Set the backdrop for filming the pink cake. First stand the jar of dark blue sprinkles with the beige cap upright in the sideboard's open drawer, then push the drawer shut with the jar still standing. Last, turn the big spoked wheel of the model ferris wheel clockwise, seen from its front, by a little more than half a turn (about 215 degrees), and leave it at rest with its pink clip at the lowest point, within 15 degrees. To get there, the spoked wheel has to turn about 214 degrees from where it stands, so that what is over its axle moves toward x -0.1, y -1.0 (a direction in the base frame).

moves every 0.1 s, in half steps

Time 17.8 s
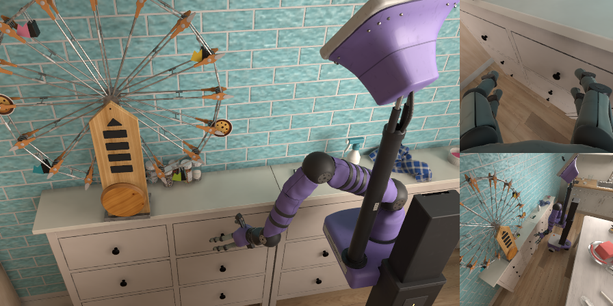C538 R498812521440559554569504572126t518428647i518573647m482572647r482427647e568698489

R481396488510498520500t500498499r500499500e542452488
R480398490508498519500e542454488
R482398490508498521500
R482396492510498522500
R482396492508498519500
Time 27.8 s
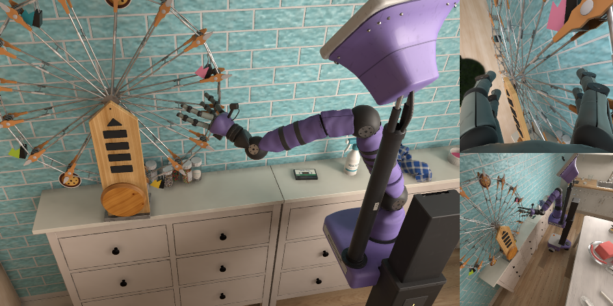C538 R470681542419470550545522587126t518426646i518574647m482574646r482426647e597668505

R479602500503500484500
R471600497501500484500
R466598495502500482500
R461596496502500482500e449540484
R452592493501500484500
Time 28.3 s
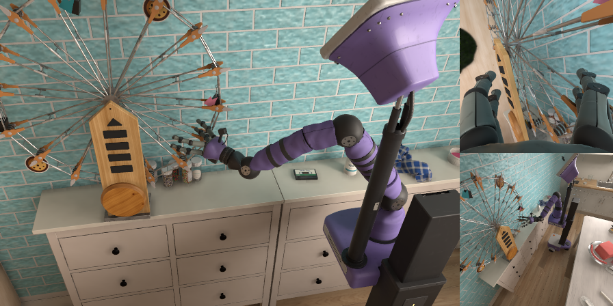C538 R461709542415482549548513587126t518426646i518574647m482574646r482426647e585676503

R447588489501500484500
R445580495502500486500
R447570494502500488500
R456556480501500490500
R467540464500500494500
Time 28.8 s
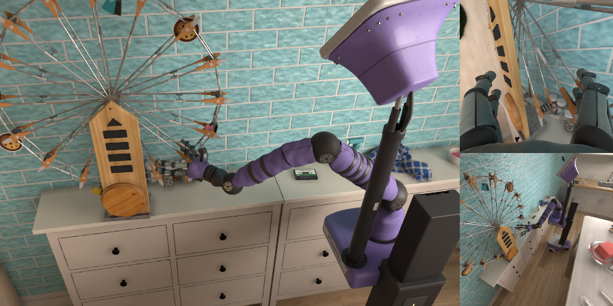C538 R447731539413492549549505587126t518426646i518574647m482574646r482426647e571690501

R483522448
R497510438501500498500
R504502447
R503502463
hold
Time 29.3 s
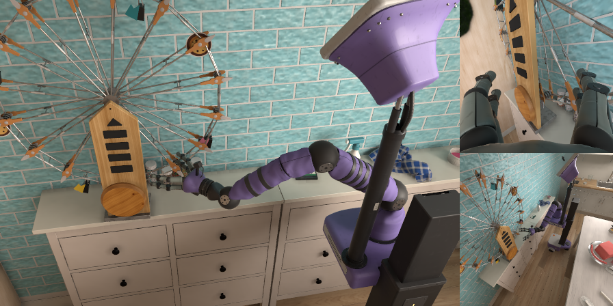C538 R445734526413494550549504587126t518426646i518574647m482574646r482426647e570693495

R499500496
hold
hold
hold
R511478499499500502500e513486493
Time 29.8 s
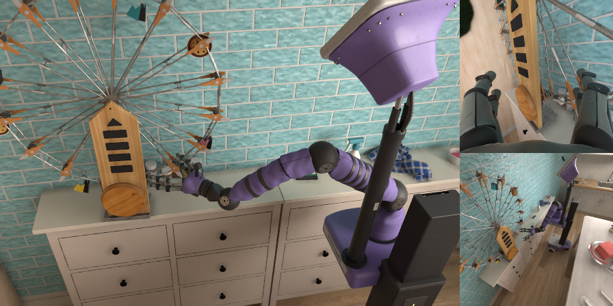C538 R445734525413494550549504587126t518426646i518574647m482574646r482426647e570693495

R519454500498500506500
R530428499498500512500
R535412501498500514500
R539404498497500516500
R540400498499500516500
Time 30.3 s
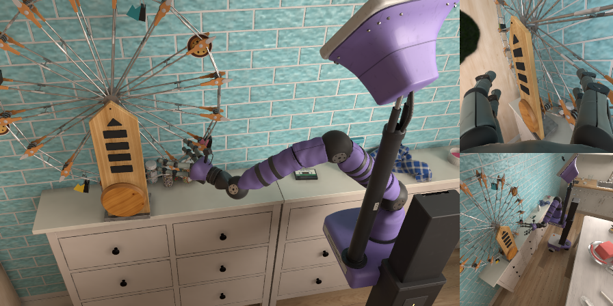C538 R453714525414485550548511587126t518426646i518574647m482574646r482426647e579682495

R535400501499500516500
R535396503497500516500e545462504
R530396503497500516500
R527396502499500516500
R523396505499502516500
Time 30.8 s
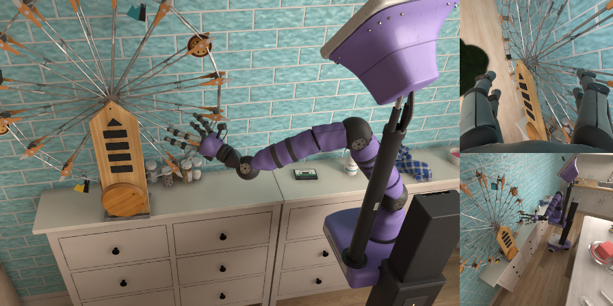C538 R462685525417473550546520587126t518426646i518574647m482574646r482426647e591672498

R521394507499502516500
R517394505499500516500
R513394506497500516500
R512396508497500516500
R512402514500500515500e511494504
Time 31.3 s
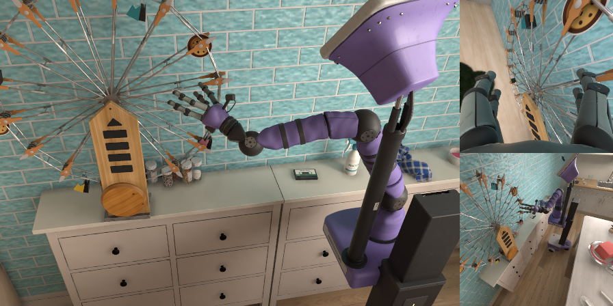C538 R467656527423462551543528586126t518426646i518574647m482574646r482426647e597668501

R507428538501500511500
R499462556
R496492564
R501514557500498500500
R508536534501498498500
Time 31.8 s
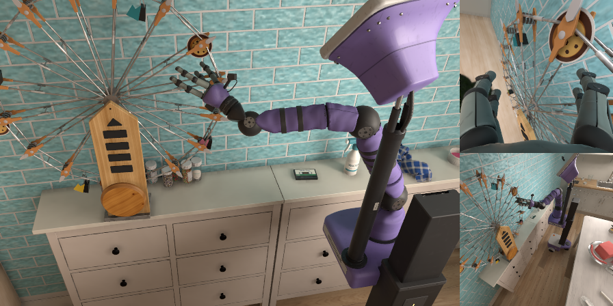C538 R467647541424459551541530586126t518426646i518574647m482574646r482426647e598667505

R513554512500500494500
R514574502501500490500
R513590500502500488500
R508600502502502488500
R502604501500500485500e487508489
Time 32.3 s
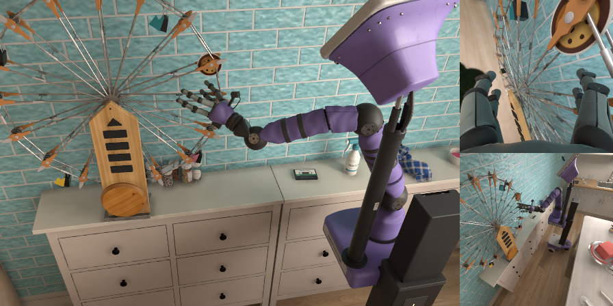C538 R470669543421465550544525586126t518426646i518574647m482574646r482426647e599666506

R494606500501500484500
R486606498501500484500
R477604499501500484500
R471602497502500482500
R466600494502500482500
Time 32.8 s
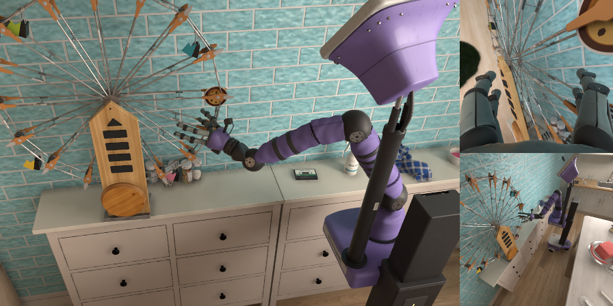C538 R466698542416477549547517587126t518426646i518574647m482574646r482426647e591672504

R462596494503500484500e448540486
R458586495503500484500
R456578494500500485500
R456568494500500487500
R458560495501500490500
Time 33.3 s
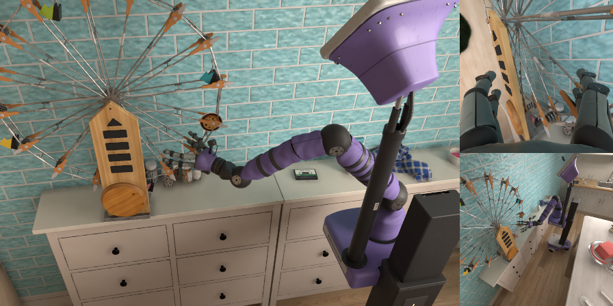C538 R454722541414489549549509587126t518426646i518574647m482574646r482426647e577683501

R462548494502500492500
R464540495501500492500
R468534494500500494500
R474526496501500496500
R480520498
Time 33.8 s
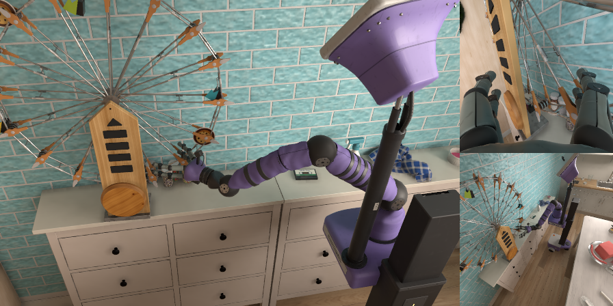C538 R444733540413493550549505587126t518426646i518574647m482574646r482426647e569693501

R486512498499500497500
R492506498
R498500499
hold
hold
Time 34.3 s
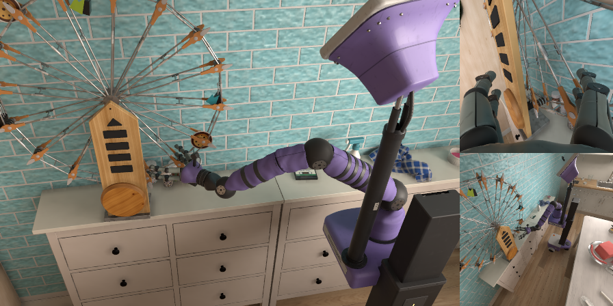C538 R442735540413495550550505587126t518426646i518574647m482574646r482426647e567695501

hold
hold
R504500482e503500484
R506500462
R510500442
